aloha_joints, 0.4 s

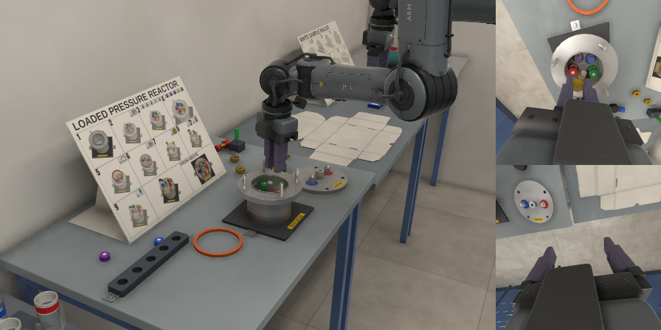R joints -40 12 -7 138 31 -98 -18, 200 -270 1100, 0 0 -100, 0 -100 0, 94. L joints -13 4 -28 99 39 -85 55, 313 135 965, 0 1 -100, 91 -42 -1, 21. Torso joints 726. Base. Camera -163 1182 1510, 42 -80 -43, -88 -47 1
[-0.224, 0.066, -0.492, 1.727, 0.684, -1.488, 0.952, 0.23, -0.701, 0.207, -0.129, 2.414, 0.546, -1.711, -0.310, 1.00, 0.726, 0.000, 0.000, 0.000]

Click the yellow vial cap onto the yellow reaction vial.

[-0.195, -0.007, -0.486, 1.618, 0.710, -1.417, 1.012, 0.17, -0.700, 0.206, -0.128, 2.413, 0.547, -1.712, -0.312, 1.00, 0.726, 0.000, 0.000, 0.000]
